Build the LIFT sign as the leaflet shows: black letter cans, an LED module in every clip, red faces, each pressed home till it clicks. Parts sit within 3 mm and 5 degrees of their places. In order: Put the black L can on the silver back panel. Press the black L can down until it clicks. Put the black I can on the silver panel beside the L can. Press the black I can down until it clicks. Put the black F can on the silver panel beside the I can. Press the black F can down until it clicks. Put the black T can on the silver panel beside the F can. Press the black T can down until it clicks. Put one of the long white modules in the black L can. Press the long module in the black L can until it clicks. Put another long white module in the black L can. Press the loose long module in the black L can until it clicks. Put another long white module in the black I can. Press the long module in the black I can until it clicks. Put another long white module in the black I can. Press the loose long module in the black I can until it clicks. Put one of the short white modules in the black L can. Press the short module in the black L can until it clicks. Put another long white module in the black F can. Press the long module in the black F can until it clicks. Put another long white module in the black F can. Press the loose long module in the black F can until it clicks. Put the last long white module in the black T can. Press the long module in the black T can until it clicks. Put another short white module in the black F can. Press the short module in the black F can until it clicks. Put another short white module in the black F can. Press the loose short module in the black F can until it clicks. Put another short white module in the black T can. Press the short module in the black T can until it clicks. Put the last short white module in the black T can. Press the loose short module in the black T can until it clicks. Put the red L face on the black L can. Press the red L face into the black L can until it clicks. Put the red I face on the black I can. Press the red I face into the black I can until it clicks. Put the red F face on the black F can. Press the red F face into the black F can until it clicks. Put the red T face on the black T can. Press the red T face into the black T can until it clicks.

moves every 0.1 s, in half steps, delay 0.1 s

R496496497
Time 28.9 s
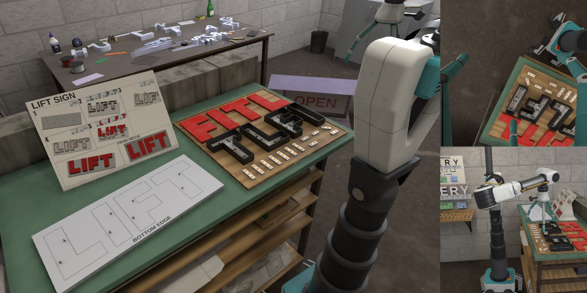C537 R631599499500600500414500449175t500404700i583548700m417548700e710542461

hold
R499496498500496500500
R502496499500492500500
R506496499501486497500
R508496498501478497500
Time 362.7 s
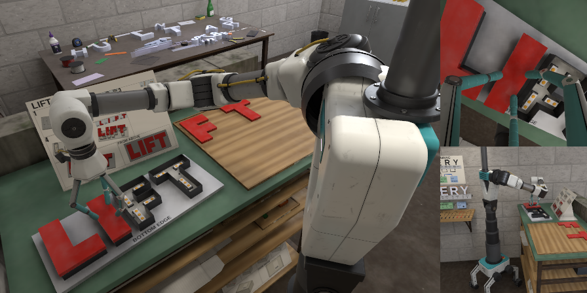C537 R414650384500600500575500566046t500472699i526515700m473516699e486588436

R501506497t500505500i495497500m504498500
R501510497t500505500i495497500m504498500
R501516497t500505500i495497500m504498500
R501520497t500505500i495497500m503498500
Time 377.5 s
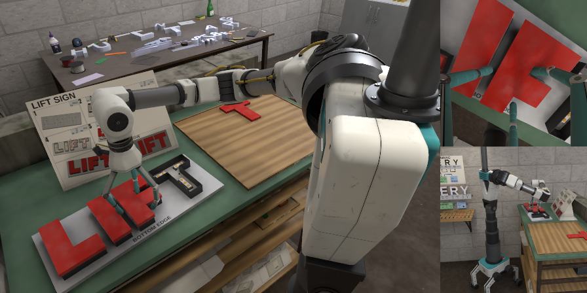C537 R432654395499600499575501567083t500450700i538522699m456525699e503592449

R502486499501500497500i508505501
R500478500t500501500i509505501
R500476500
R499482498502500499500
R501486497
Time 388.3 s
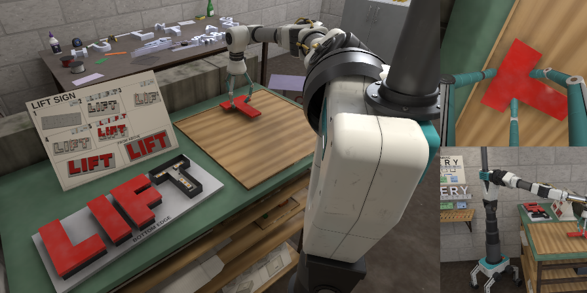C537 R512658546500600500558500418063t500459699i532519699m469519699e560566472

hold
R502490495
R501482493
R497468486i482480494m518479494
R490454471
R477448449500498500500
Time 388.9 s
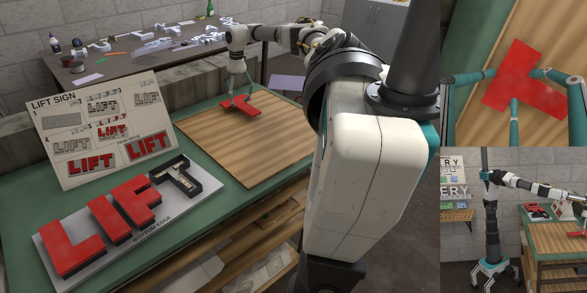C537 R511655545500600500558500418063t500458699i532519699m469518699e562563472

R461452421i483480494m517480494
R449464400500496500500
R442478386
R439488379498496501500m516479494
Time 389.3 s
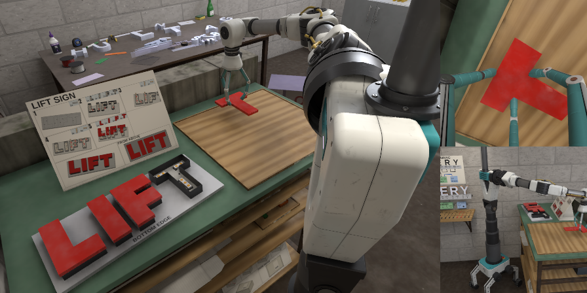C537 R504648533501600501559500419063t500458699i532518699m470518699e569555471

R438494377
R438496377498496501500i484480494m515479494
R436496378
R436496378498496501500i485479495
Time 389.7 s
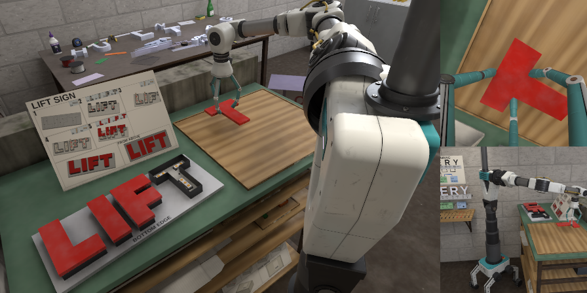C537 R494648512501600501561500421063t500458699i532518699m469518699e571553471

R436496378
R437496379498496501500
R436496378i486480495m514479494
R438496377
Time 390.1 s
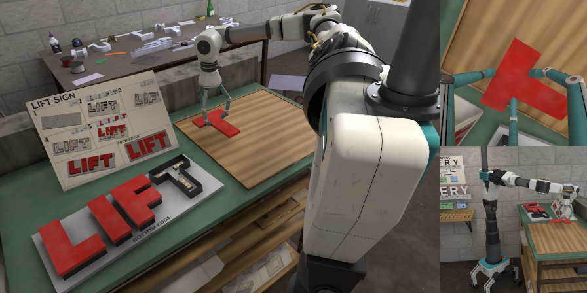C537 R482647491500600500562500422063t500457699i532518699m469517699e567558472

R436496378498496501500
R437496379e445546500
R437498379499496498500
R437498379500496500500
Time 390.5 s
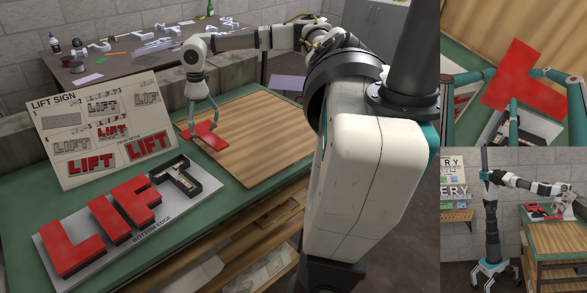C537 R471647471500600500564500423063t500457699i532517699m469517699e559566472

R436498378
R439496379500496500500
R440496382
R444496394
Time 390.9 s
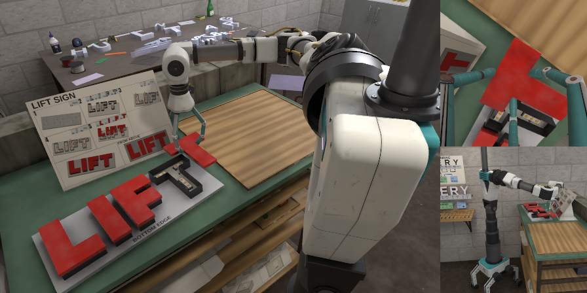C537 R460647450500600500565500424063t500457699i532517699m469517699e545576470

R453500407500498500500
R466502430
R480508454
R490508476
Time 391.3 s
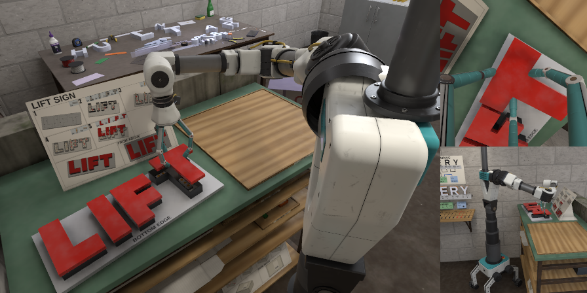C537 R452648435500600500566500425063t500457699i532517699m469517699e535582466

hold
R500500496
hold
hold
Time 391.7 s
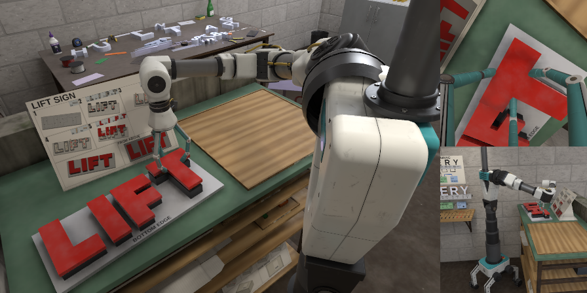C537 R451649433500600500566500425063t500457699i532517699m469517699e534582466

hold
hold
R500498500
hold
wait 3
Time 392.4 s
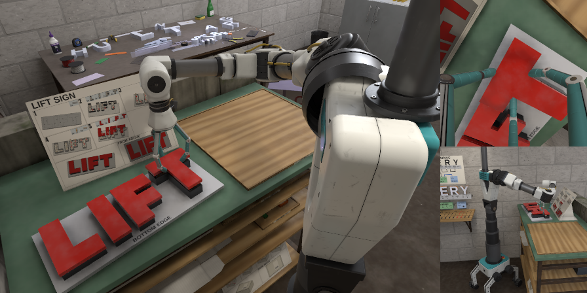C537 R451649434500600500566500425063t500457699i532517699m469517699e534582466

R498502496498498496500
R496506497495498494500
R494510496494498492500
R495508498496500491500
R498508496
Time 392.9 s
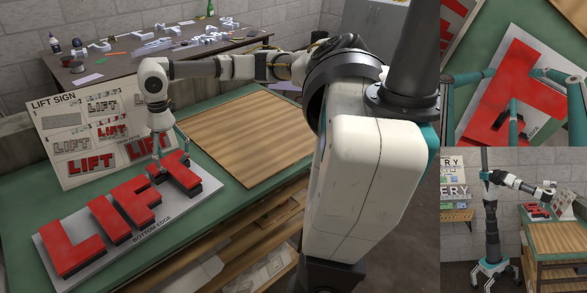C537 R451651434504600497567496426063t500457699i532517699m469517699e531584465

R501508497
hold
R504502498
R508498498
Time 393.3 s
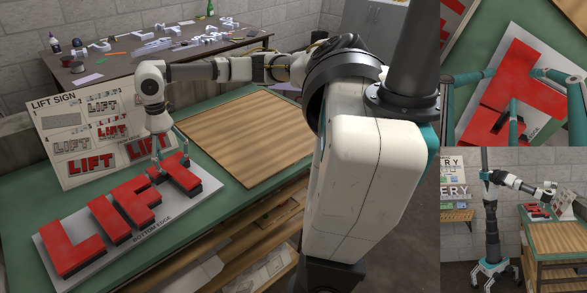C537 R451652434506600497567494426063t500457699i532517699m469517699e530584464

R513498496
R513500496501500502500
R511500495503500505500
R507500496503500505500
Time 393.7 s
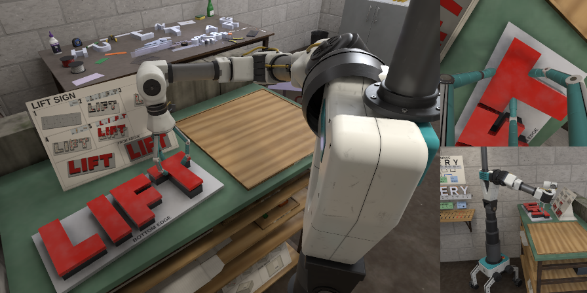C537 R452653433505600497567495426063t500457699i532517699m469516699e533584465

R507500496503500505500
R505502496503500505500
R503504496
R501504497
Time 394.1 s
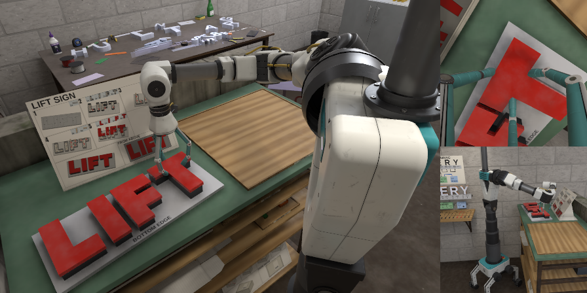C537 R452653433501600499567498426063t500456699i531516699m469516699e534584466

R499504498
hold
R499500498
hold
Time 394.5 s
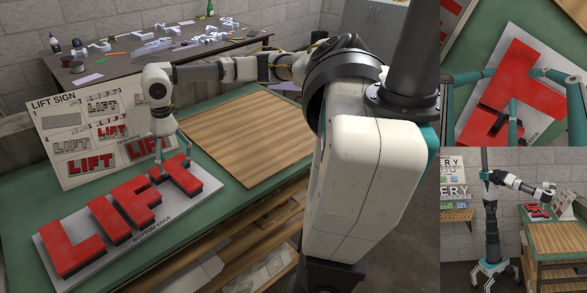C537 R452654433501600499567499426063t500456699i531517699m469516699e534584465

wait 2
Rt500521497i489488497m512487497
Rt500507499i497495499m504495499
Rt500499500i501500500m499500500
Rt500498500i501500500m499500500
Rt500498500i501500500m498500500
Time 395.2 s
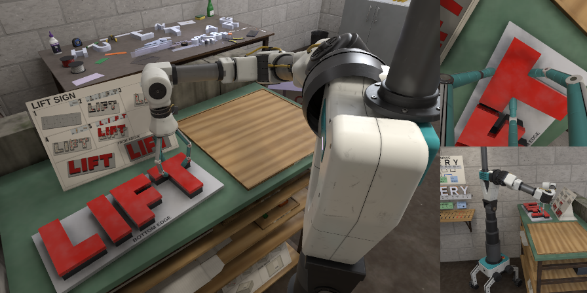C537 R452654433501600499567499426068t500453699i533518699m467518699e534584465

Rt500498500i502501500m498500500
Rt500495500i507503500m493503500
Ri510506500m489506500
Rt500498500m491506500
Rt500501500i503503500m497504500
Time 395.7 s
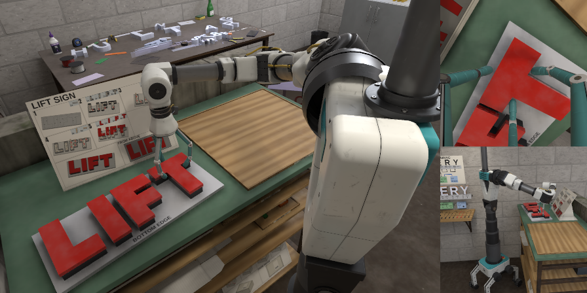C537 R452654434501600499567499426085t500449699i542523699m458523699e534584465

Rt500503501
R501488497501500502500
R501480497i499500501
R501474497
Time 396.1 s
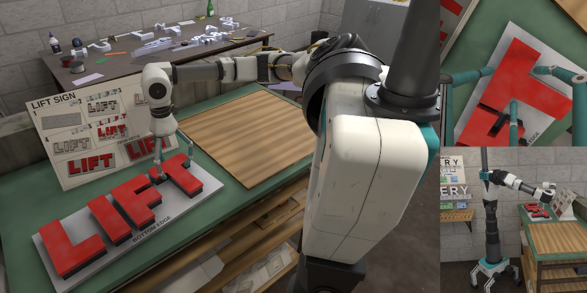C537 R452653434501600499567499426084t500452700i542524699m458524699e534584466

R503476496503500501500
R502482495
R504488494t500503500i498498500m502498501
R506492490500500500500t500505500i496497500m504497501
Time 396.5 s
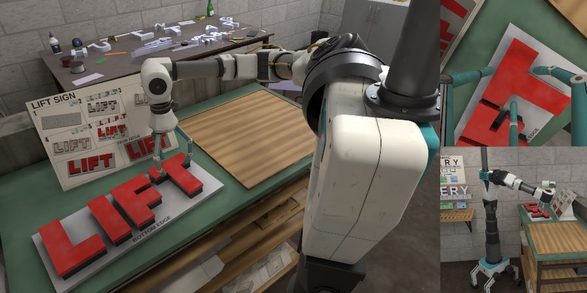C537 R452650433500600500567500426082t500453700i541524700m458524699e534583466

R508492489t500505500i496497500
R512494488t500505500i495498500m505498500
R513494485t500505500i495498500m505498500
R514496484t500505500i495497500m505498500
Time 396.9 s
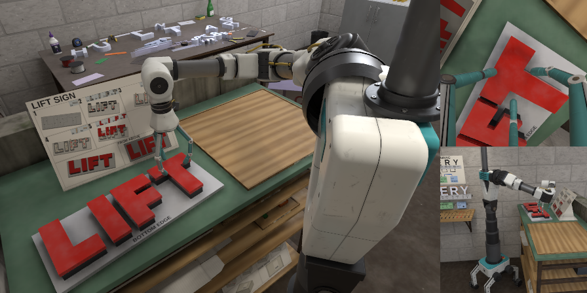C537 R453650432500600500567500426069t500459700i535521700m464521700e535582466

R514496482t500506500i495497500m505497500
R514496484t500506500i495497500m505497500
R512498483t500506500i495497500m505497500
R511498486t500506500i495497500m505497500
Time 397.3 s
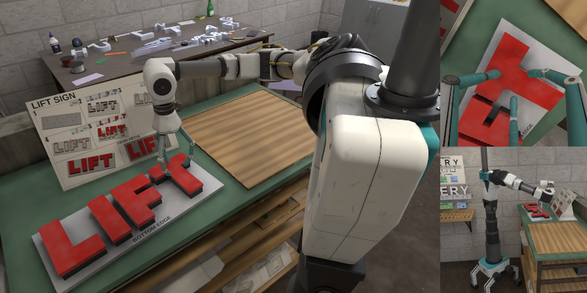C537 R456649429500600500567500426055t500467700i529517700m470518700e536582466

R511500486500502500500t500506500i495497500m505497500
R508500489t500506500i495497500m505497500
R507502492t500506500i495497500m505497500
R505504496t500506500i495497500m505497500
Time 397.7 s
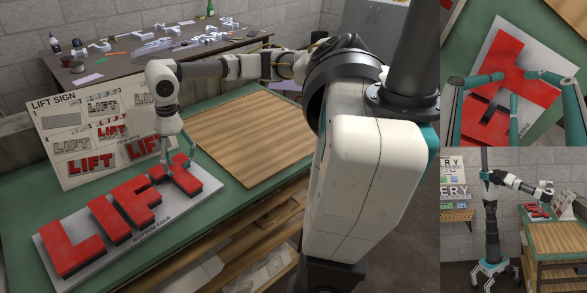C537 R457650428500600500566500425040t500475700i523513700m476514700e536582466

R503508496t500506500i495497500m505497500
R501512497t500506500i495497500m505497500
R501518497t500506500i495497500m505497500
R501520497t500506500i495497500m505497500
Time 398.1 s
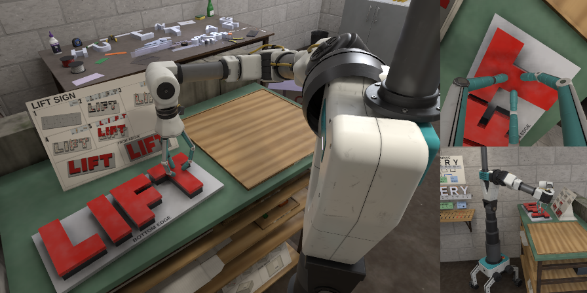C537 R457651427500600500566500425027t500482700i518510700m481511700e537583466

R501526497t500506500m505497500
R502530499t500506500
R500530500t500506500m505497500
Rt500506500
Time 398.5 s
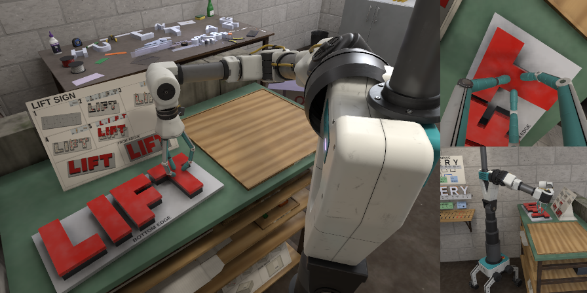C537 R457652427499600500566500425024t500487700i519511700m482511700e537583466

Rt500507500
Rt500507499
Rt500507499m505496499
Rt500507499m505497500
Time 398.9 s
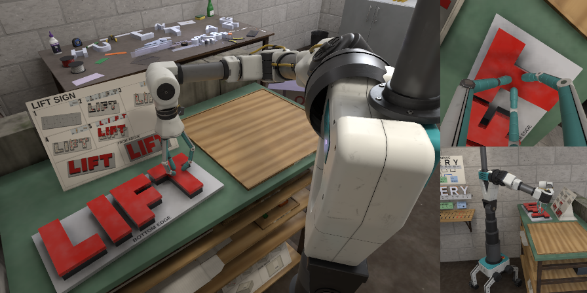C537 R457652428499600501566501425020t500489700i519513700m486509700e536583466

Rt500494499m500499500
R505524496t500493499i494494500
R505512496t500492499i493493499m497502500
R501490497t500488500i498497500m492507501
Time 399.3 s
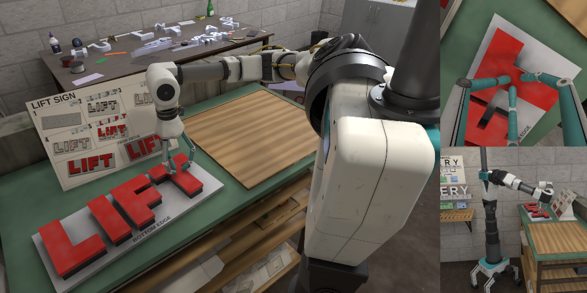C537 R457652428500600500566500425019t500485699i517510699m487504698e536583466

R499464498t500483500i505501501m486512501
R500430496t500482501i513506501m480515501
R505400491t500486501i517510501m484510500
R510384484t500488501i517511500m487507500
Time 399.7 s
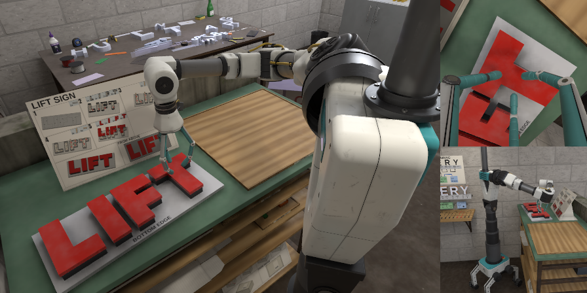C537 R457643428500600500566500425056t500464699i527514700m469519700e536581467

R512380479m493503500
R518390469e485454510
R526408456m499500500e487444511
R533436444e492448511
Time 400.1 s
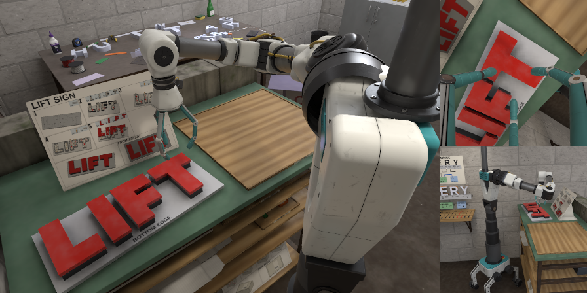C537 R460624423499600500566501425075t500456700i538522699m462522700e533573468

R539462434
R540484432
R537494435
R529496450
